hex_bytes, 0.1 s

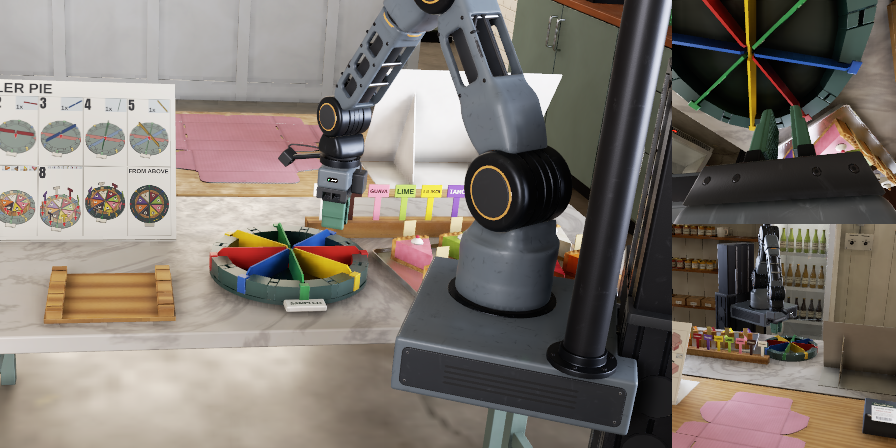R 45 616 1634, -1 100 0, 23 0 97, 18. Base. Camera 721, 3 36 93, 100 -8 0

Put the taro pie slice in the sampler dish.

6A27FE80680E8066EDC59800800800
